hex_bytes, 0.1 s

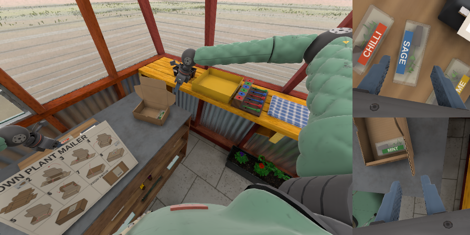R 6 435 655, -31 95 9, 34 2 94, 30. L -651 606 339, 10 94 33, 96 0 -29, 62. Base. Head -13 47. Camera 1480, 0 74 68, 100 0 0

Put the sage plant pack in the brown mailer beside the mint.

802803804800800800BA17FC7FF8AD7F67FD817700800800800800800
